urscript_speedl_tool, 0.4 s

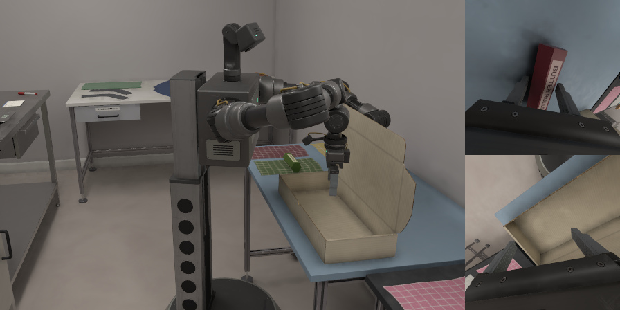R 305 572 1321, 0 100 0, 15 0 99, 110. L 599 747 1641, 7 88 -46, 23 -47 -85, 55. Base. Camera 776, 0 34 94, 100 1 0

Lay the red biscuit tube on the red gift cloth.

speedl(in_tool([0.000, 0.000, 0.000, 0.00, 0.00, 0.00]), a=5) # right
rq_move(0) # right
speedl(in_tool([-0.002, 0.000, -0.001, 0.01, 0.00, 0.00]), a=5) # left
rq_move(138) # left
set_base([0.000, 0.000, 0.000])
